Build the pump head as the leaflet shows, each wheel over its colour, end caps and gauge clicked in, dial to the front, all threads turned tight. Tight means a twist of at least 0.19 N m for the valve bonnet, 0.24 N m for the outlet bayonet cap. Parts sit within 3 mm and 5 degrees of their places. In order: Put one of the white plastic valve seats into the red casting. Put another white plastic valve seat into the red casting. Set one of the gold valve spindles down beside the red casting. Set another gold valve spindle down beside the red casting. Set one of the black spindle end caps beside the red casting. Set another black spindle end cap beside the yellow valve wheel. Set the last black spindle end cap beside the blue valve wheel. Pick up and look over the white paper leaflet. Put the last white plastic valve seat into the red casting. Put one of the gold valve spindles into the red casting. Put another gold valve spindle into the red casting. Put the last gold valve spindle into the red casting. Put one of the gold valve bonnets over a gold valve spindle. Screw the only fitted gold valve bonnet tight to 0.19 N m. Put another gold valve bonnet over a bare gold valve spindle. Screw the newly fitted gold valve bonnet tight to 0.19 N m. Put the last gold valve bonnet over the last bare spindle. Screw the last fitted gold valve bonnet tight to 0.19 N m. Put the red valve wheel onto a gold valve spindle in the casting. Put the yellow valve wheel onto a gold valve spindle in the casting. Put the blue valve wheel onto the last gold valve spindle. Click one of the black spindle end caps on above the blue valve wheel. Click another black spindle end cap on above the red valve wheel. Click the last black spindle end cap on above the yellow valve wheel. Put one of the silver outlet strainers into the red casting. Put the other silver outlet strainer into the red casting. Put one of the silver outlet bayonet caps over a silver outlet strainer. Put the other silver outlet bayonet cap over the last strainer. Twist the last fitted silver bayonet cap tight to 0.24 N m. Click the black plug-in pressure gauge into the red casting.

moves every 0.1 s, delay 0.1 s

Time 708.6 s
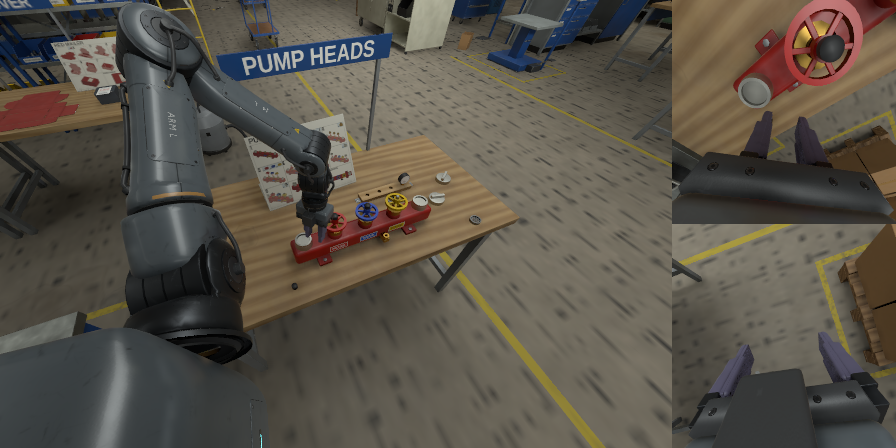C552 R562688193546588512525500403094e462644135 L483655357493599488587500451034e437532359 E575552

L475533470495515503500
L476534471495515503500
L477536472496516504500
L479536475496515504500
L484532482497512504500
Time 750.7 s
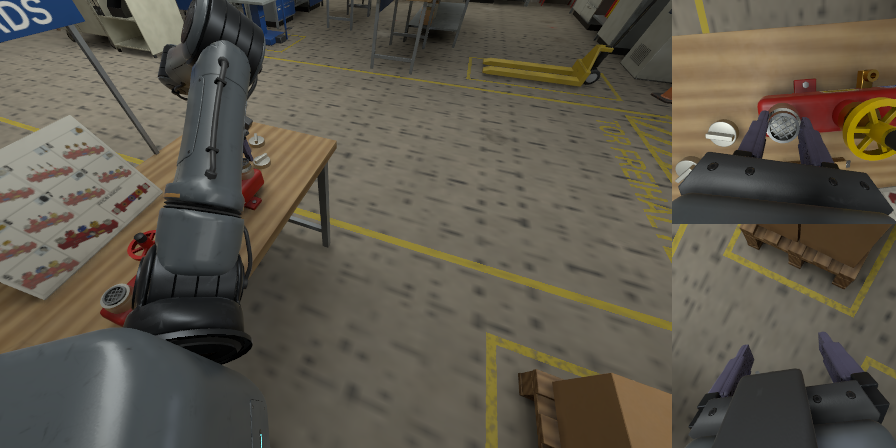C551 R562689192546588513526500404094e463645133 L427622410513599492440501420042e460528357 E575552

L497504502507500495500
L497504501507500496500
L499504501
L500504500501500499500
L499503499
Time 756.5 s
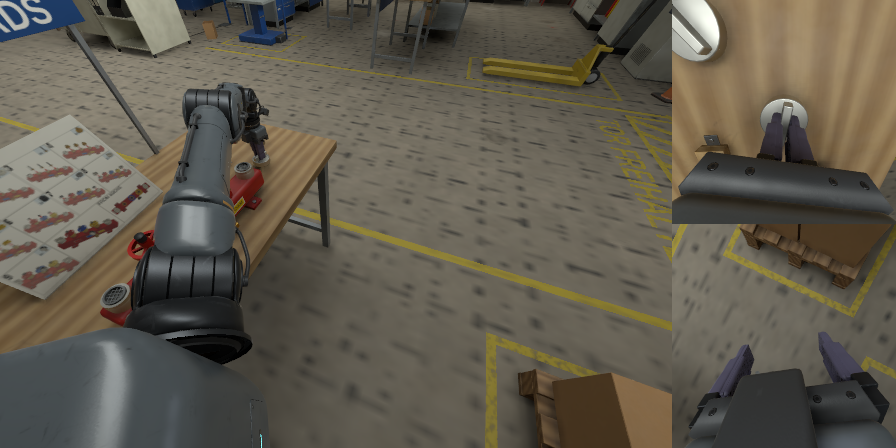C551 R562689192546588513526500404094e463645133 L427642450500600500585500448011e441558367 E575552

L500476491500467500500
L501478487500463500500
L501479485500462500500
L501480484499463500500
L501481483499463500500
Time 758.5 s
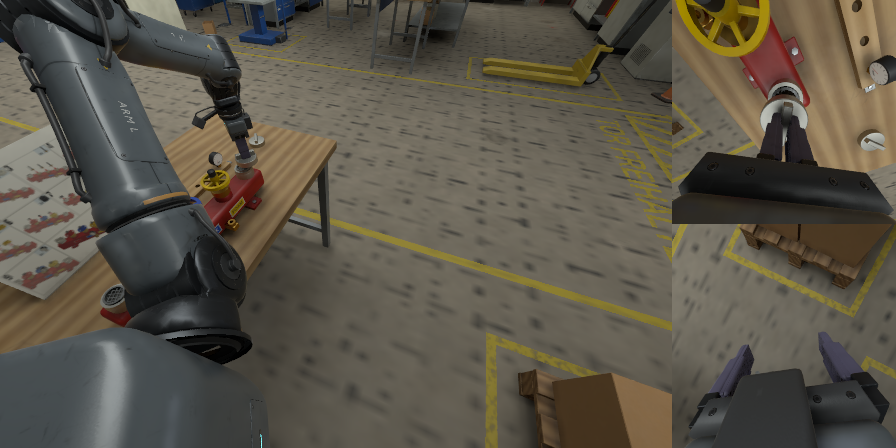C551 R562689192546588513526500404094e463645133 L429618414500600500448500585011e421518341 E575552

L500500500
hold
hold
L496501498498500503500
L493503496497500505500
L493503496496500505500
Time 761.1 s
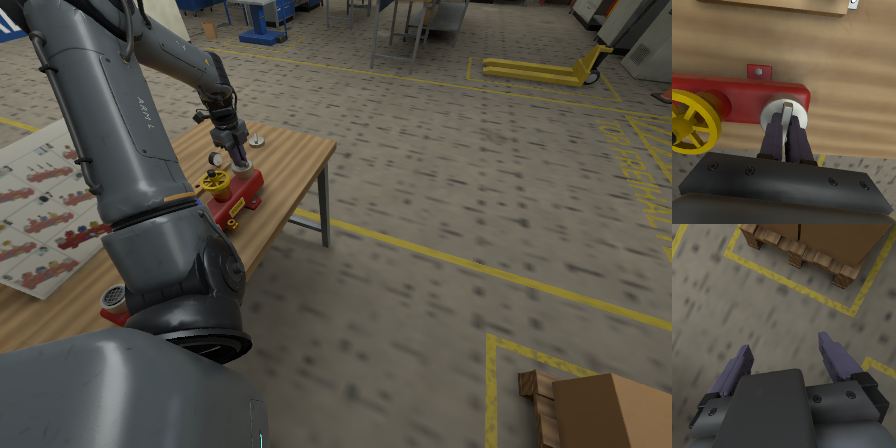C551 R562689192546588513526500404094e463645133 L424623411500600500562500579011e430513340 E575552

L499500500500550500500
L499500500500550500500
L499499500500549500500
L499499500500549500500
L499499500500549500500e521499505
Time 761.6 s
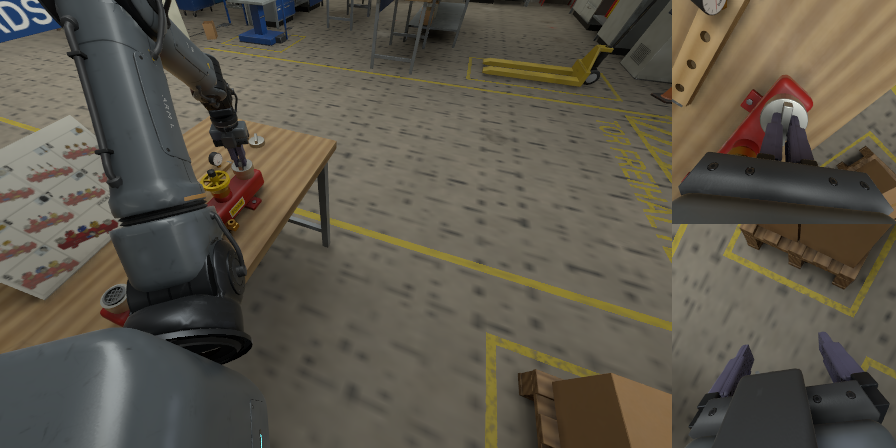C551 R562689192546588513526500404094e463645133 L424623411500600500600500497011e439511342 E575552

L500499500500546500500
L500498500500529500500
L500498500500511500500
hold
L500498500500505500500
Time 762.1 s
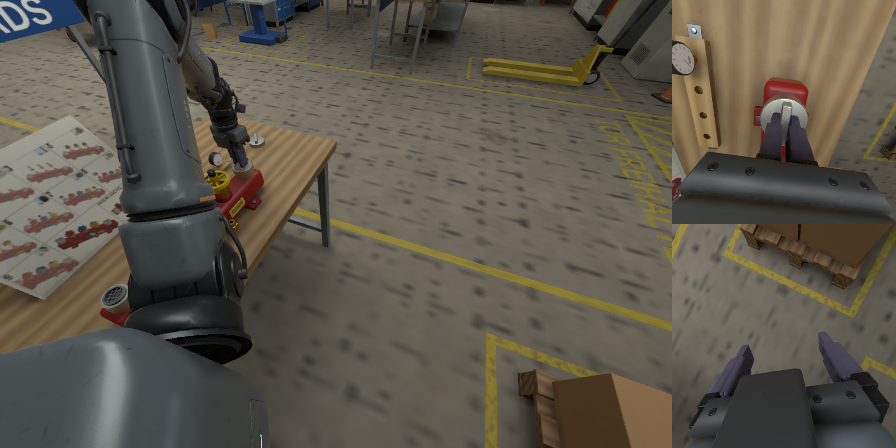C551 R562689192546588513526500404094e463645133 L424623411500600500591500459012e444511343 E575552

L500499500500505500514
hold
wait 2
L499499500
hold
L500498500
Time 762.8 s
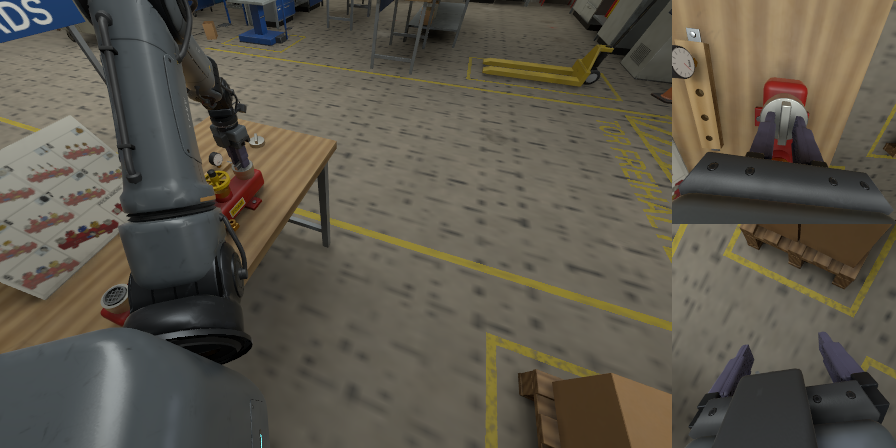C551 R562689192546588513526500404094e463645133 L424623411500600500589500455026e444511343 E575552

L500490500
L500480502501499500500
L499477515505495498500
L498479530509491496500
L496489542511489495500
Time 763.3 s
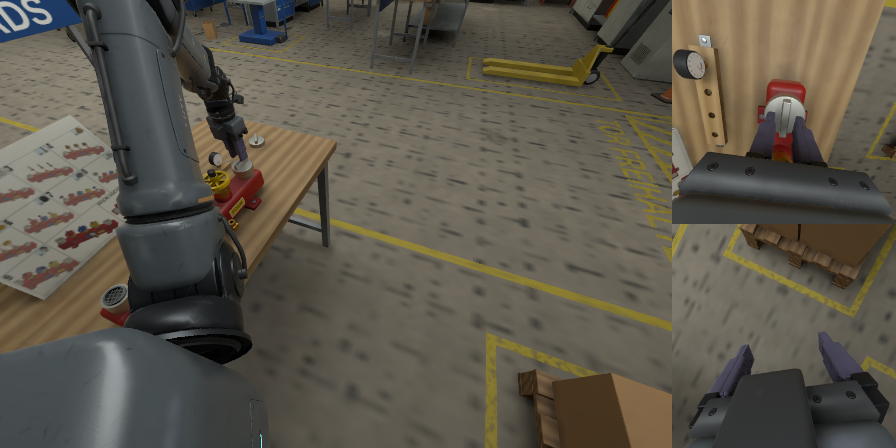C551 R562689192546588513526500404094e463645133 L424615416502600505591500460026e441509340 E575552

L495500550513488495500
L495508552514488496500
L495511552514488497500
L494514551514488497500
L494516551515488498500
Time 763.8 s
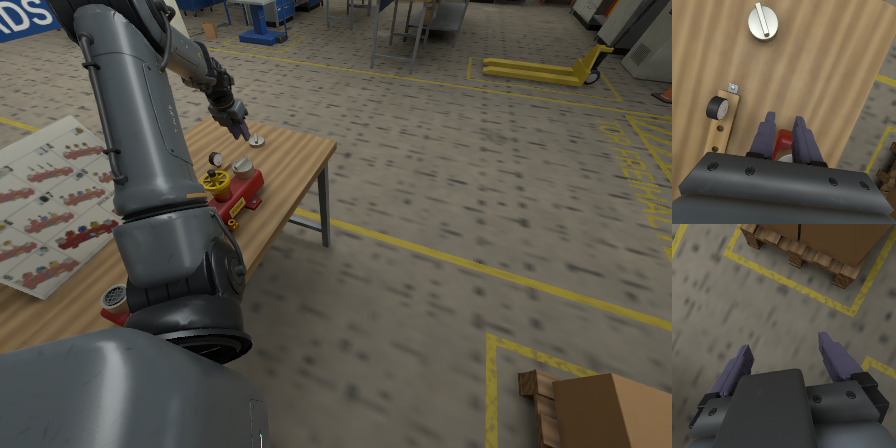C551 R562689192546588513526500404094e463645133 L421616443506595530598500481026e432522349 E575552

L494517550515488499500
L494518549515488499500
L494520549515487500500
L493522548515487501500
L494523546515488502500
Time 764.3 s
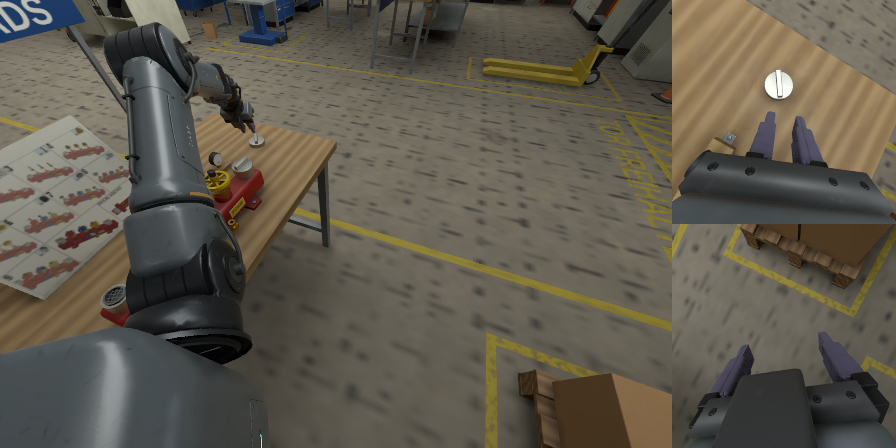C551 R562689192546588513526500404094e463645133 L418626470498584555600500504026e432543360 E575552

L494524542514489502500
L495525532512490502500
L496522521509492502500
L497513510506495501500
L498505503
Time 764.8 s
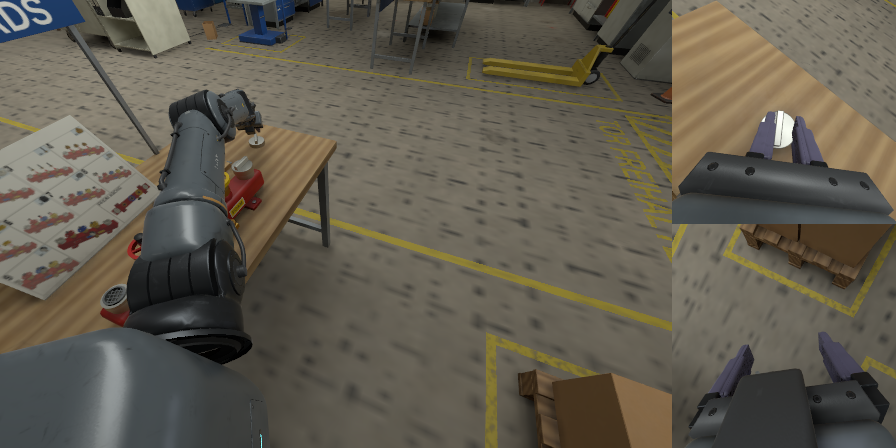C551 R562689192546588513526500404094e463645133 L415638487485571569598500522026e436566366 E575552

hold
hold
hold
hold
L499508500
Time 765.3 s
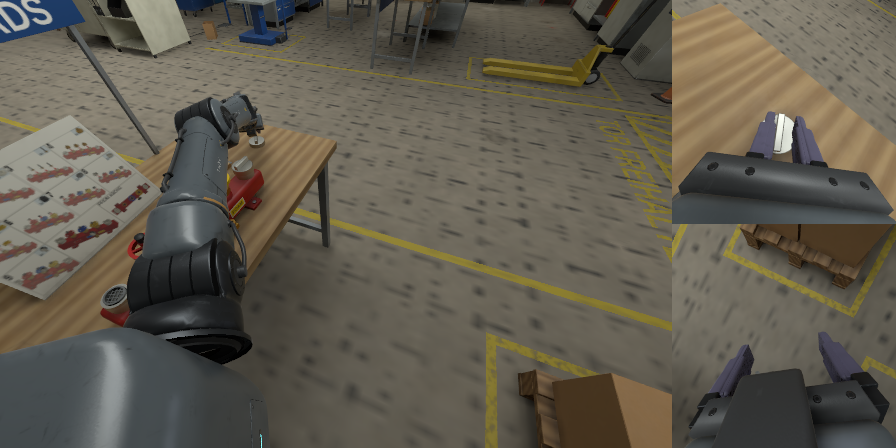C551 R562689192546588513526500404094e463645133 L415638487484570570597499523026e436566366 E575552

L499515500500499501500
L500517499
L500514499
L500508499
L500502500
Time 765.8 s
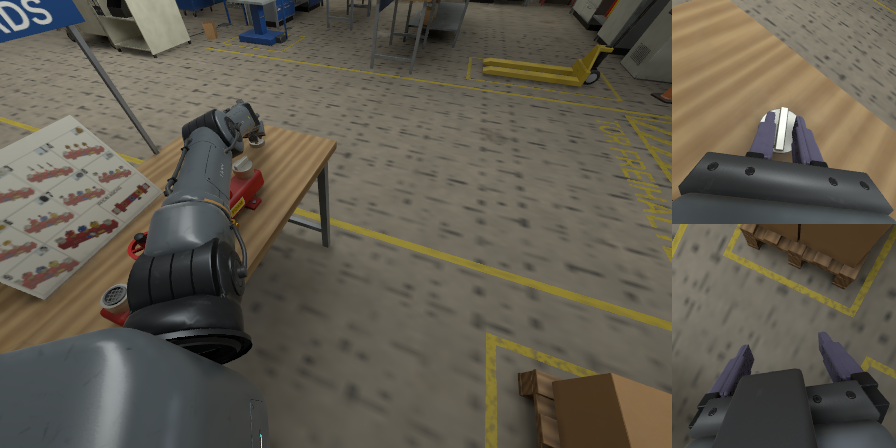C551 R562689192546588513526500404094e463645133 L414645487483570570597500524026e436572366 E575552

hold
hold
L500500500500500500474
hold
hold
hold
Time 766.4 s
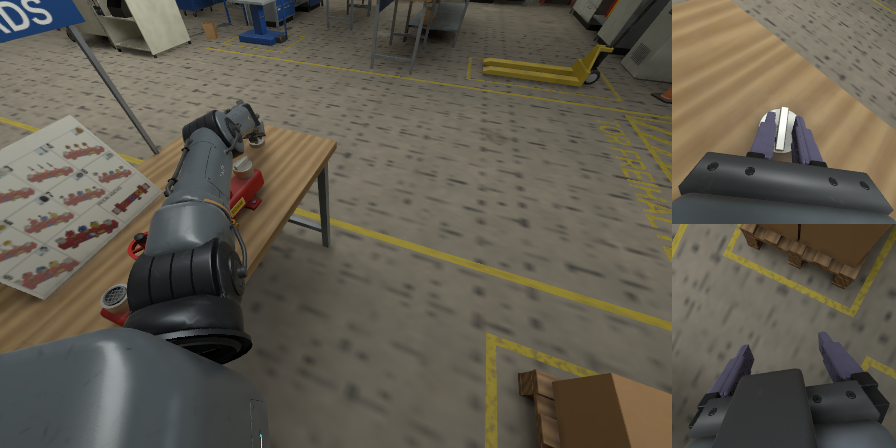C551 R562689192546588513526500404094e463645133 L414645487483569570597500524012e436573366 E575552

hold
hold
L500499500
L500491500
L501479499
L502466496
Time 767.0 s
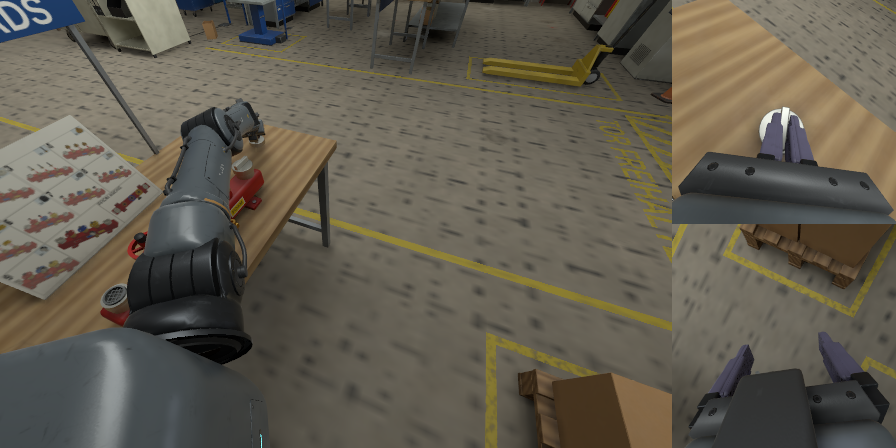C551 R562689191546588513526500404094e463645133 L415641487483569570597500524011e436568366 E575552

L502459490
L503456482
L504456476
L505457472
L505460472
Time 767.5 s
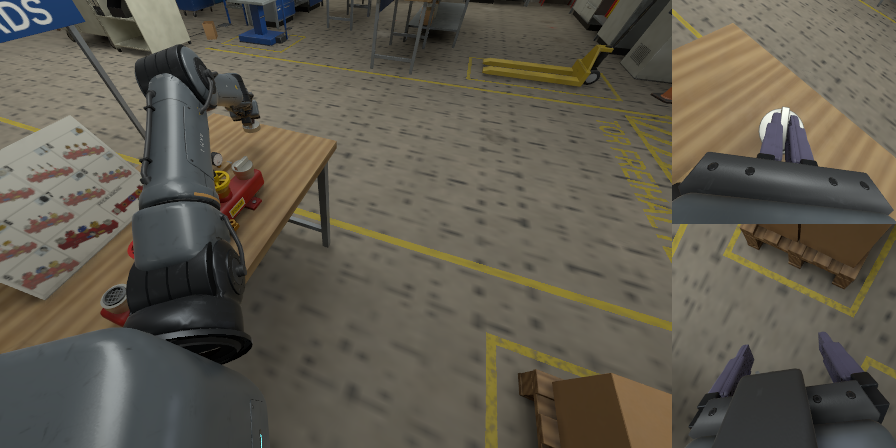C551 R562689192546588513526500404094e463645133 L417618476483569570597500524011e434537359 E575552

L505469475
L505479479
L503489488
hold
hold
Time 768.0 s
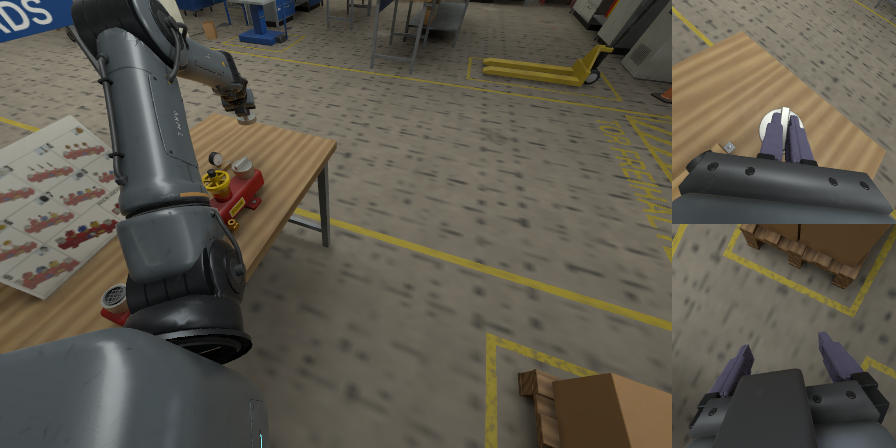C551 R562689192546588513526500404094e463645133 L418608468483570570597500524011e433524351 E575552

hold
hold
hold
B500498503
B502492510
B505484521
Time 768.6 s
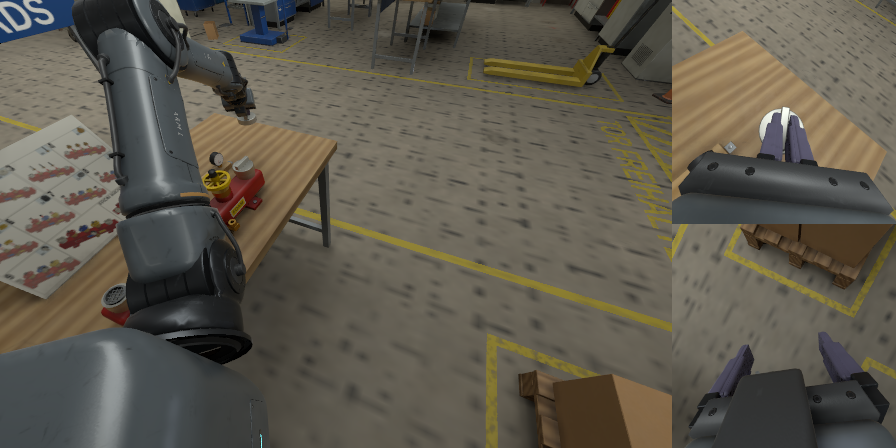C551 R562689192546588513527500404094e464645132 L416607467482569570597500525011e433524350 E575552

B508476533
L502502497 B510468543
B513462552
B515456561
B517452567
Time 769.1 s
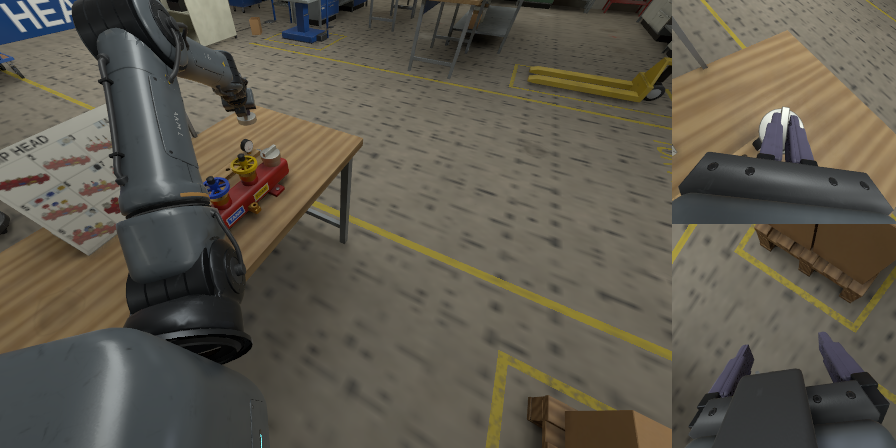C552 R566688194545588515532500405094e471645129 L407607461479569569596500529011e429524346 E575552

B518448572
B520445575
B520445576
B520445576
B520446576
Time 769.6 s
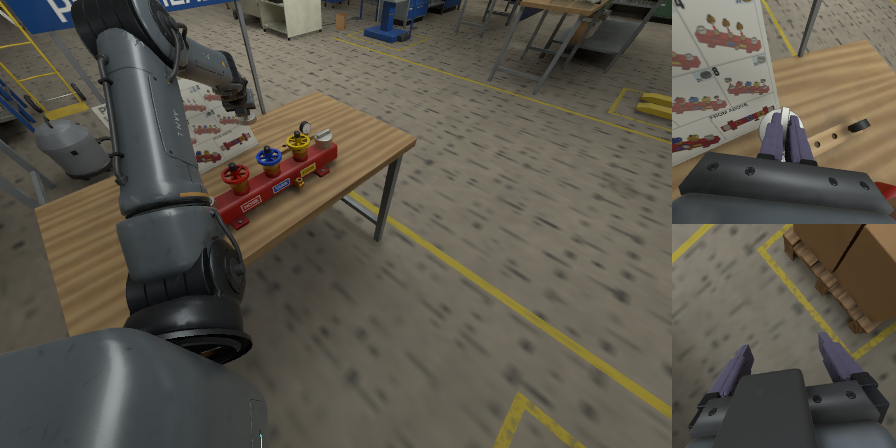C551 R565687191545588515532500405094e470643127 L405606458479570569596500529011e427522343 E575552

B519449572
B517452566
B515457559
B512463552
B510470543
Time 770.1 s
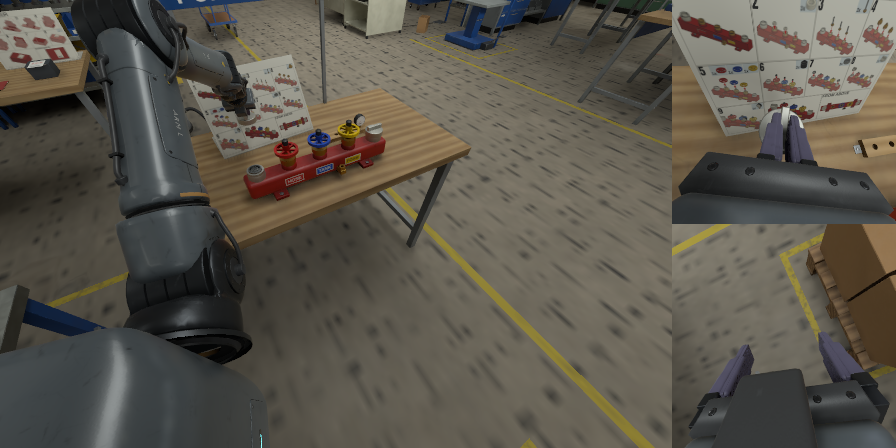C552 R564689189545588514530500405094e467645126 L409608459480570569596500528011e428524344 E575552

B508476533
B505484521
B502493510
hold
hold
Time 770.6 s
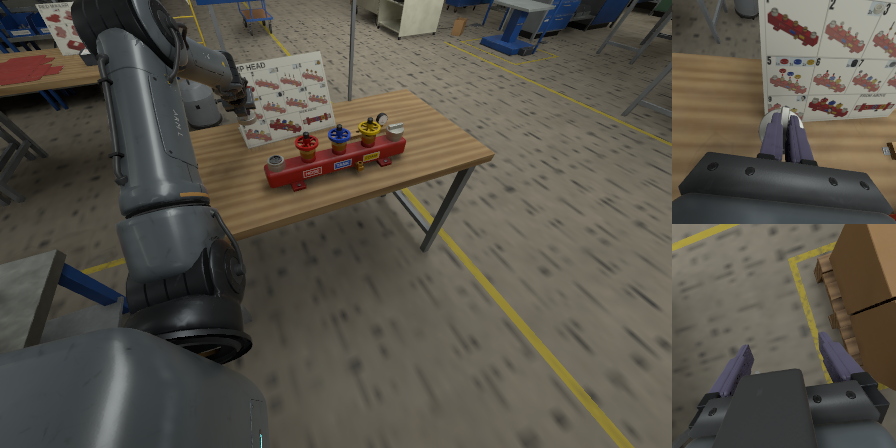C552 R560690189546588512526500403094e461647132 L418609466483570570597500523011e432526350 E575552

hold
hold
hold
hold
hold
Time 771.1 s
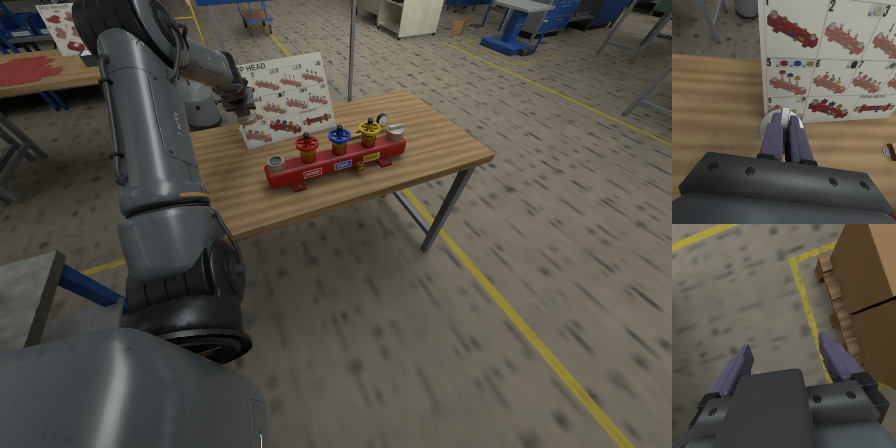C552 R561690189546588512526500403094e461647131 L418609466483570570597500523011e433526350 E575552

L503494498500508500500
L507490493500518500500
L510491485500527500500
L515495477500534500500
L517499472500537500500
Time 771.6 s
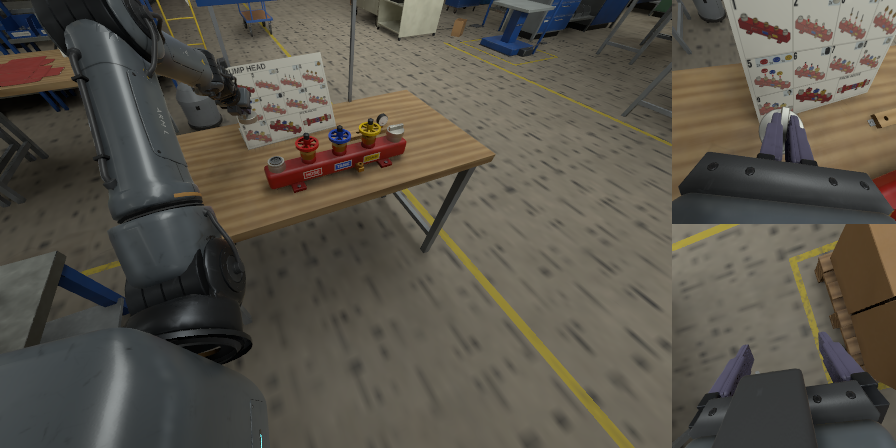C552 R560690189546588512526500403094e461647131 L423606460510570571599501485011e425521343 E575552

L518502471500538500500
L518505470499538500500
L517506470499539500500
L517507469500539499500
L516509468500538499500
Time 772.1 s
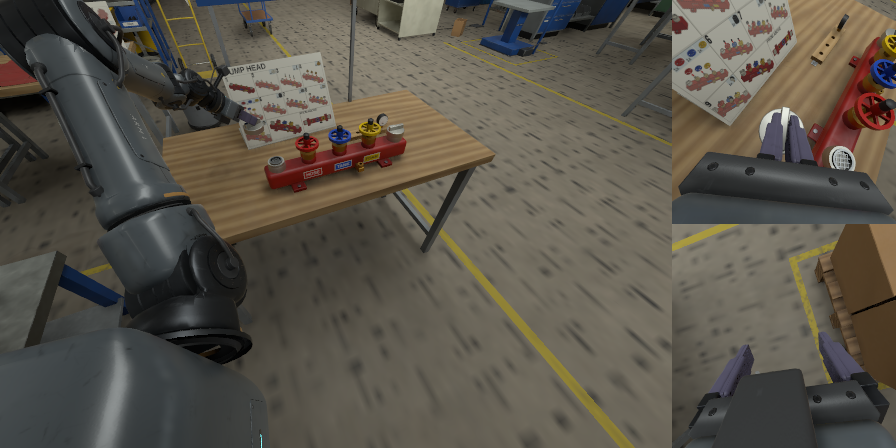C552 R560690189546588512526500403094e461647131 L432608443554570547565501424011e413528341 E575552

L515509468500538500500
L514510468500539500500
L513511468499539500500
L512512469499537500500
L509512475500532500500
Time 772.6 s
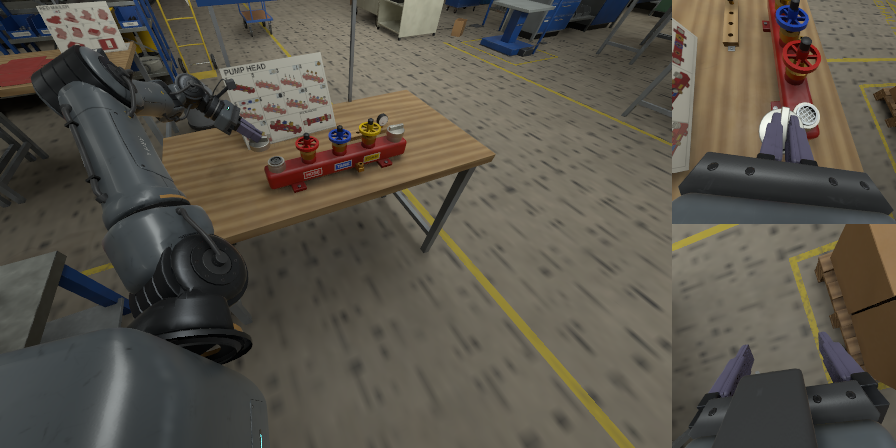C552 R560690189546588512526500403094e461647131 L439614426572570500499500400011e407546347 E575552

L506511482500525500500
L503507491499514500500
hold
hold
hold
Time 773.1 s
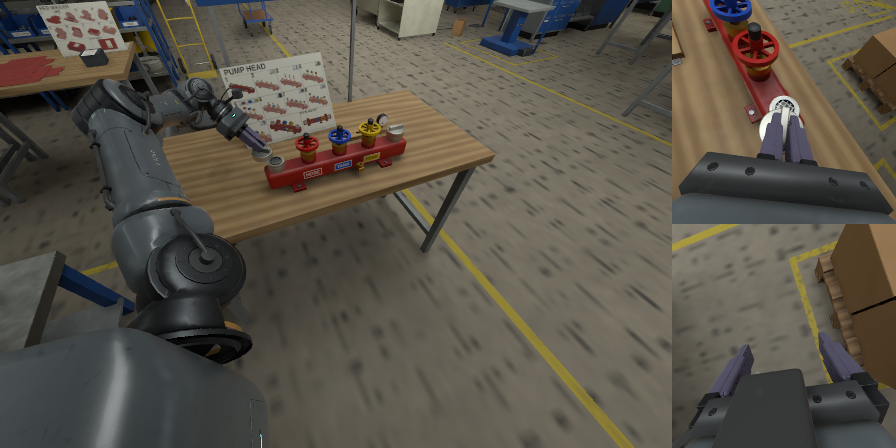C552 R561690189546588512526500403094e461647131 L441617421570570483476500403011e407554350 E575552

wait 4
L506500499500500499500
L512501497500500497500
L516502496499500496500
L516502496499500496500
L515502496499500497500
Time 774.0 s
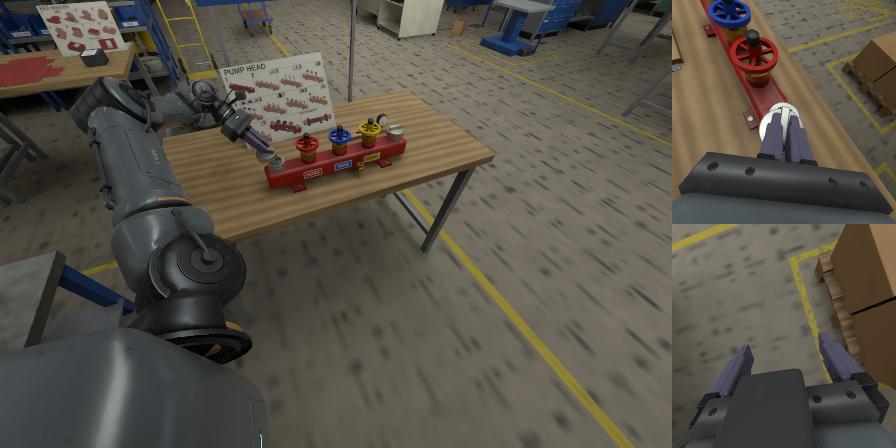C552 R561690189546588512526500403094e461647131 L446618419572567482476500403011e408553350 E575552

L512502496499500497500
L507503498
L503504499
L503502500
L504501499500500501500
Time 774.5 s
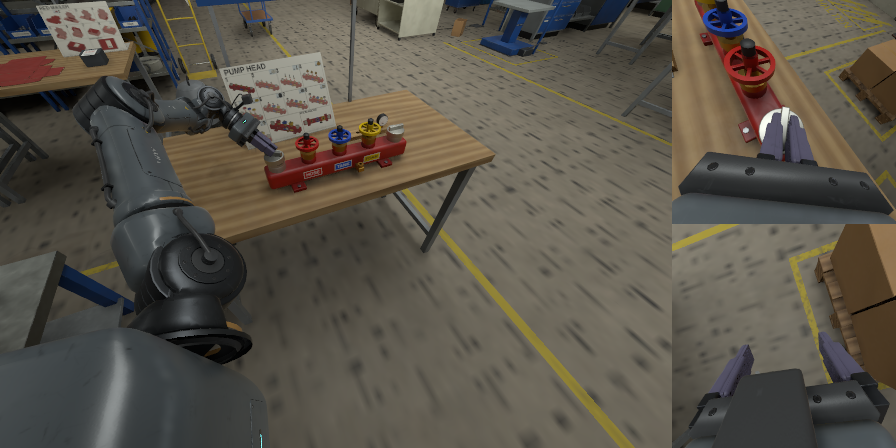C552 R561690189546588512526500403094e461647131 L451619418575564482476500403011e409553351 E575552

L504501499501500504500
L503503500502500507500
L501504500502500506500
L500504500501500504500
hold
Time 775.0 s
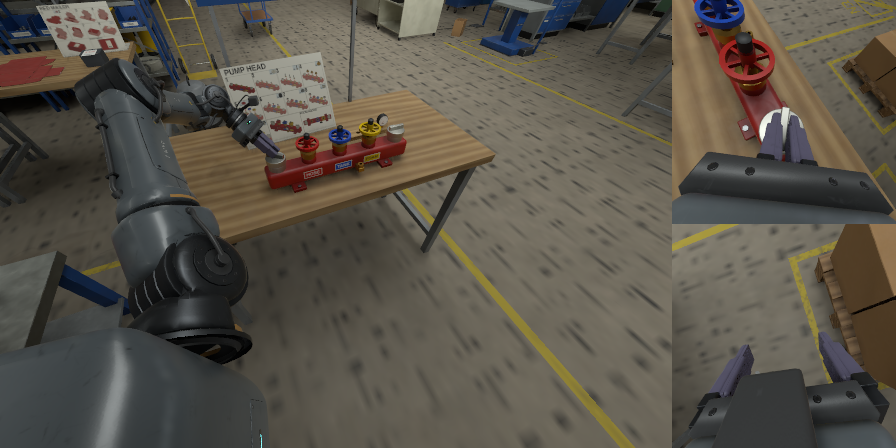C552 R561690189546588512526500403094e461647131 L452621417569570483476500403011e414547352 E575552

L500501501
hold
hold
L500501501501500501515
hold
hold
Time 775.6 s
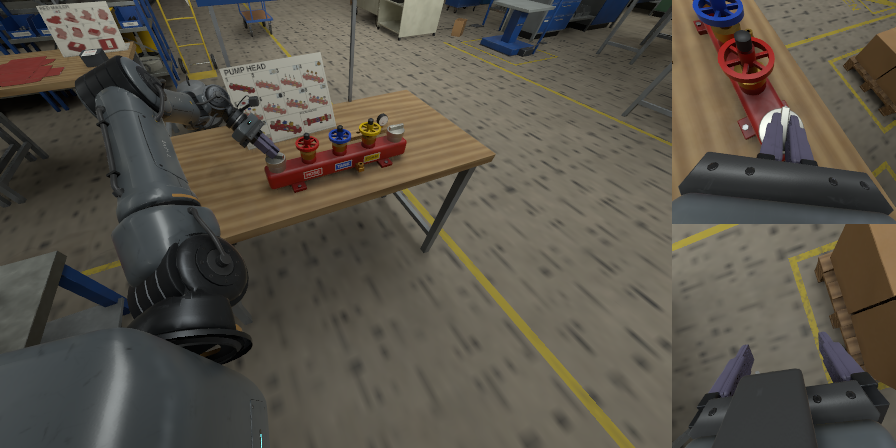C552 R561690189546588512526500403094e461647131 L452621418569571483476500403015e414546352 E575552

hold
L500501500500500501500
hold
L499495500500500501500
L499486501501500503500
